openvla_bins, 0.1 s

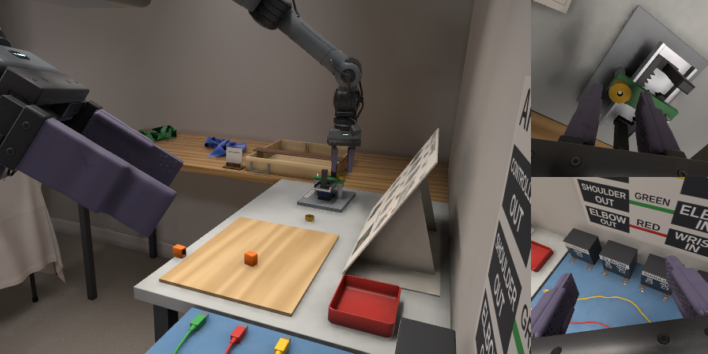R -74 4 279, 82 53 24, 15 20 -97, 94. L 234 -28 1287, -2 96 28, -100 -3 2, 37. Base. Camera 1263, 3 -96 -28

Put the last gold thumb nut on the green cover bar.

128 128 128 128 128 128 255 123 121 118 129 120 125 129 128 128 128
